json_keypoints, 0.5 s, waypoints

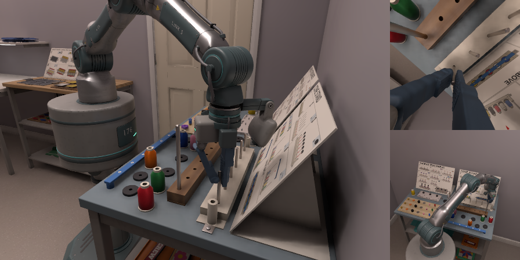R 635 -368 91, 0 0 -100, 91 42 0, 6. Base. Camera 716 -834 395, -27 89 -37, 95 30 1
{"arm": {"points": [635.1, -368.1, 210.7, 623.2, -373.1, 90.7, 646.8, -362.1, 90.7]}, "base": [0.0, 0.0, 0.000]}

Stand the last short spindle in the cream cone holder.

{"arm": {"points": [635.1, -367.7, 191.9, 626.0, -371.3, 71.9, 644.1, -362.9, 71.9]}, "base": [0.0, -0.1, 0.000]}
